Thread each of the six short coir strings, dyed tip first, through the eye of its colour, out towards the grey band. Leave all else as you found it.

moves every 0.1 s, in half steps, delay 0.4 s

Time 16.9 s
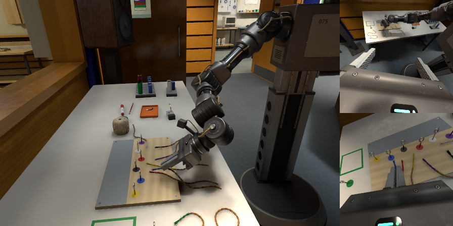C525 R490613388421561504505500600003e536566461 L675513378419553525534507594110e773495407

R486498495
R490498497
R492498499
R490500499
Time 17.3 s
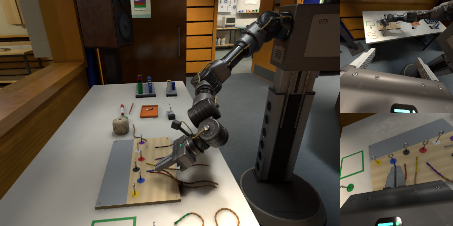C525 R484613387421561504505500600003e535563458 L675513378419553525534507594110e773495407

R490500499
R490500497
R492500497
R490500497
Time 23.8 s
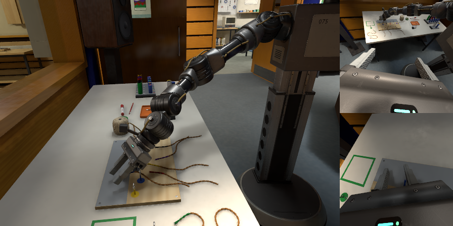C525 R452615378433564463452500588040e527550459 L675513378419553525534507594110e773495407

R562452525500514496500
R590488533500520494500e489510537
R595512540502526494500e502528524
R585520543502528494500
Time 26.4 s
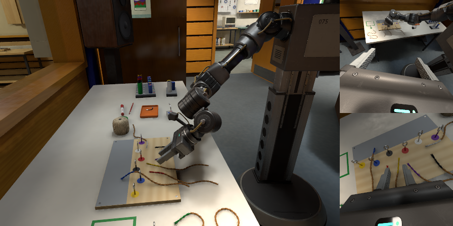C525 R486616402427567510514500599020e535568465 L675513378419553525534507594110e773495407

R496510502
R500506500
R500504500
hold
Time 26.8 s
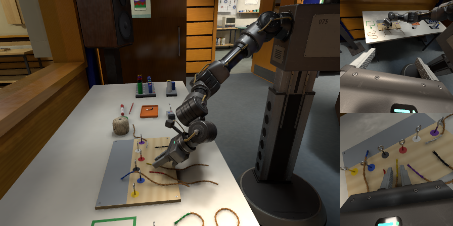C525 R483621403427567516521500598020e534566462 L675513378419553525534507594110e773495407

hold
R500504500500500498480
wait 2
R500504500
hold
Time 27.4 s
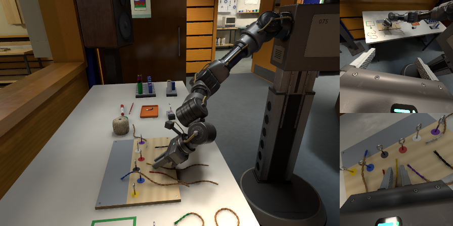C525 R483622403427566516521500598020e534566462 L675513378419553525534507594110e773495407

hold
R500490496500498500500
R503474490500494500500
R506458478500492502500
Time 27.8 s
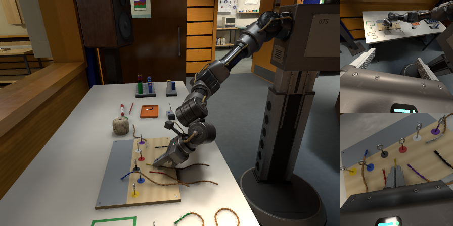C525 R483622403427567516521500598003e534566462 L675513378419553525534507594110e773495407

R509452467500488502500
R514464451500478504500
R519482439500468504500
R522498429500462504500
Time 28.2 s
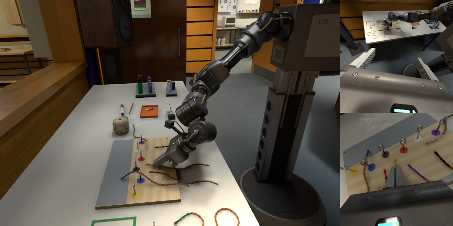C525 R483618401427567513518500598003e534565462 L675513378419553525534507594110e773495407

R524502426500462504500
R522504425500462504500
R522504429500464502500
R508504448500476502500
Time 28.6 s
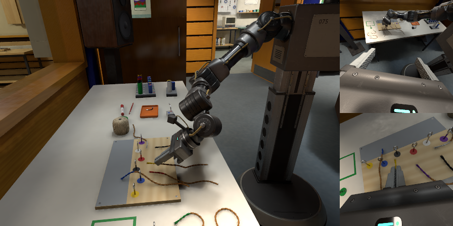C525 R486613392424565502502500600003e532561460 L675513378419553525534507594110e773495407

R494504469498488500500
R489502487498496500500
hold
hold
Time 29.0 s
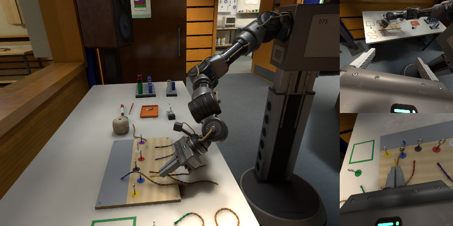C525 R490614378424563484478499598003e531556456 L675513378419553525534507594110e773495407

hold
hold
hold
hold
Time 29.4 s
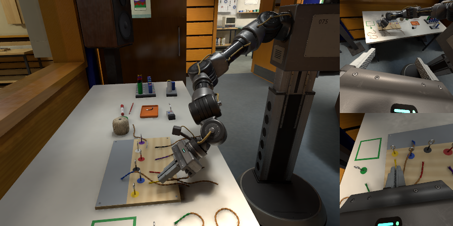C525 R489614375425563481475500597003e531555456 L675513378419553525534507594110e773495407

hold
R500498500
hold
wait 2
R486500497
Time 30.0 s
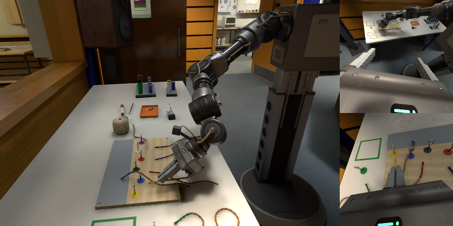C525 R489614375425563481475500597003e531555456 L675513378419553525534507594110e773495407

R473498492
R463498491
R465500491
R475500492
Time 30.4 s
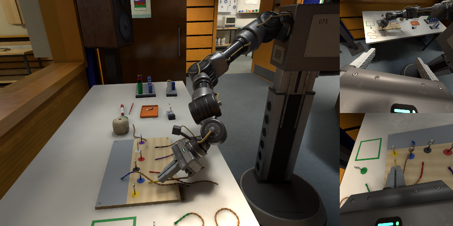C525 R487614374425563481475500597003e531554455 L675513378419553525534507594110e773495407

R484500495
R488498497
R488498499
R488498497
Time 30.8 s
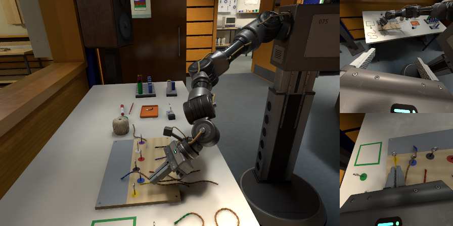C525 R481614373425563481476500597003e531552453 L675513378419553525534507594110e773495407

R488500497
R488500497
R486500497
R480500496500496500500
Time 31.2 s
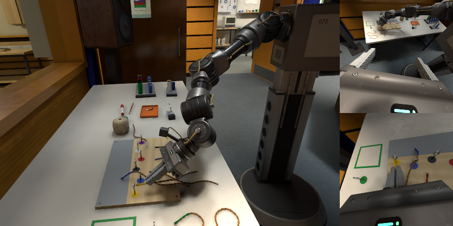C525 R479614372425563481475500597003e531552452 L675513378419553525534507594110e773495407

R476500494500490500500
R472500494500488500500
R474498494498488500500
hold
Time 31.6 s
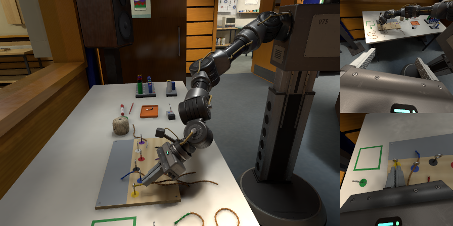C525 R476614371425563480474500596003e532551451 L675513378419553525534507594110e773495407

hold
hold
R500500500
hold
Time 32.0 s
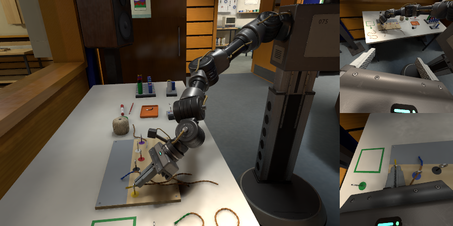C525 R472614370427563474468501595003e530550452 L675513378419553525534507594110e773495407

hold
hold
R500500500502500500529
hold
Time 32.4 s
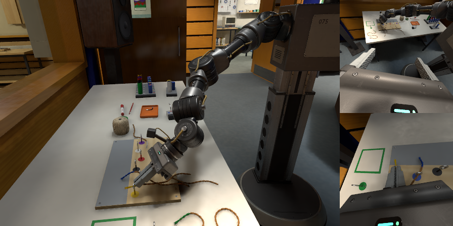C525 R472614370426563474468501595003e531550452 L675513378419553525534507594110e773495407

R500498500500500500500
hold
hold
hold
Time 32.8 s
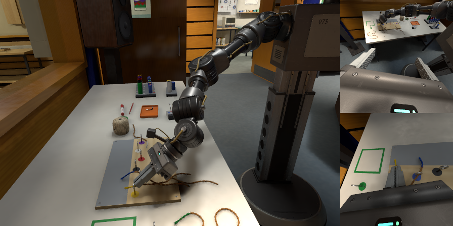C525 R471614370426563475468500595013e531550451 L675513378419553525534507594110e773495407

hold
hold
L500502500
Re496504504 L500508500e500508500
Re494510506 L500516500e500516500
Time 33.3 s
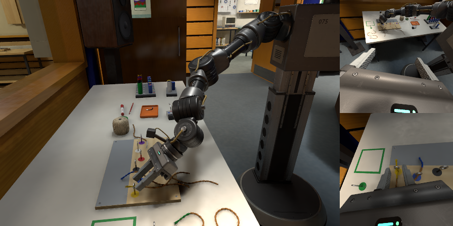C525 R471614370426563475468500595032e531550452 L675513378419553525534507594110e773495407

R500498500e491514507 L500524500e500524500
R500496500e489518507 L500530500e500530500
Re487522507 L502536502e500538500
Re487524507 L502540502e500542500
Re489526507 L500540500e500542500
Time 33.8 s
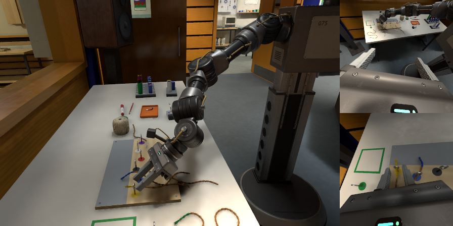C525 R472614370427563475468500595032e530551452 L675516378419553525534507594110e773498407

Re490526505 L500542500e500542500
Re492526503 L500540500e500540500
R500500500e494524504 L500536500e500536500
R500500500e496520502 L500530500e500530500
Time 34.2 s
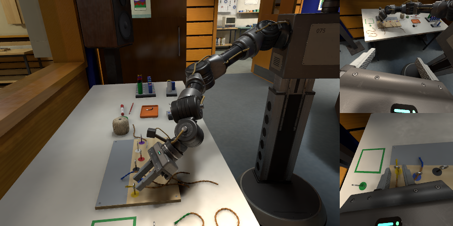C525 R472614370426563475468500595032e527556454 L675524378419553525534507594110e773506407

Re496516502 L500524500e500524500
L502516500e498516500
hold
hold
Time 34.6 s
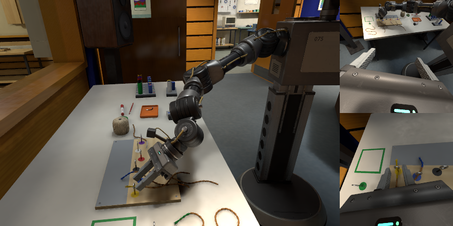C525 R472614370427563475468500595032e526561455 L675531378419553525534507594110e773513407

L500500502
hold
hold
R498502500
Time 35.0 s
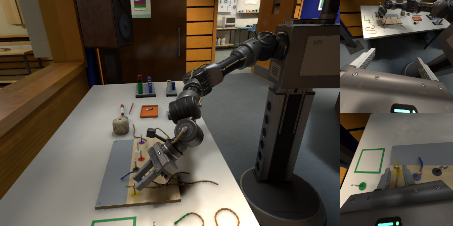C525 R471614370426563475468500595032e525562455 L675533378419553525534507594110e773515407

R490502497
R481502492500498498500
R469502488502496498500
R461506485502496498500
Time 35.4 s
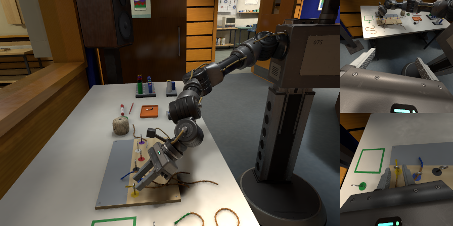C525 R471614370426563475468500595032e525562455 L675533378419553525534507594110e773515407

R463508487
R473510490
hold
R496502498
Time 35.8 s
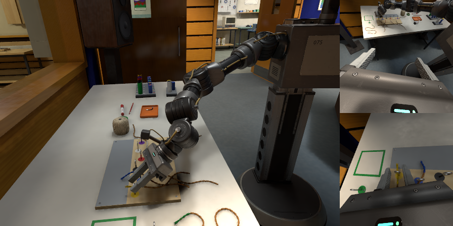C525 R466615368428564474466500594032e527561451 L675533378419553525534507594110e773515407

hold
R500500502500500500468
hold
hold
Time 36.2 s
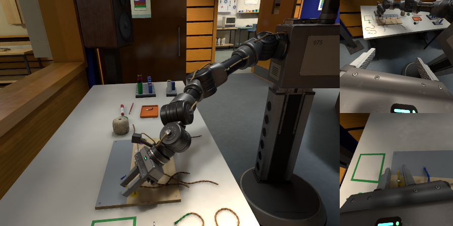C525 R462616367428564474466500594032e529561449 L675533378419553525534507594110e773515407

hold
hold
hold
R498500500500498500500
R486498497498494502500
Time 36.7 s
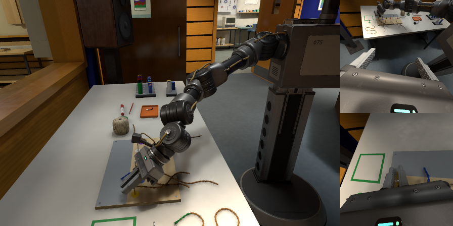C525 R462616367428564474466500594005e529561449 L675533378419553525534507594110e773515407

R472496496498488506500
R456494493495482508500
R448492492495478510500
R450490494495478510500
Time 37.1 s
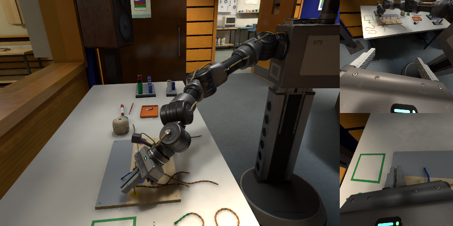C525 R461616366428563472463500593005e529561449 L675533378419553525534507594110e773515407

R460490495497482508500
R476492498498490506500
hold
R500500500
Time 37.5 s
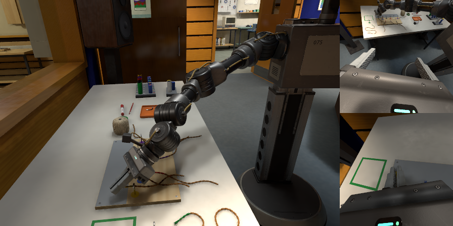C525 R452615365429559462452500588005e528560450 L675533378419553525534507594110e773515407

hold
hold
R500498500500500500535
hold
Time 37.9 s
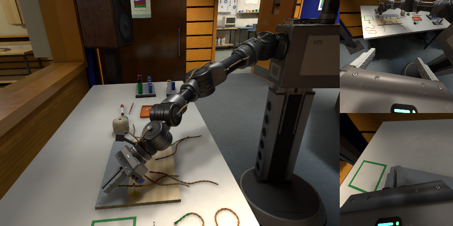C525 R449614365429557458448499586005e528560449 L675533378419553525534507594110e773515407

hold
hold
hold
hold
hold
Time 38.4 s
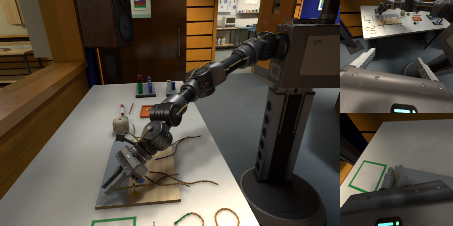C525 R449614365429557458448499586031e528560449 L675533378419553525534507594110e773515407

hold
hold
hold
R500496500 L500496500
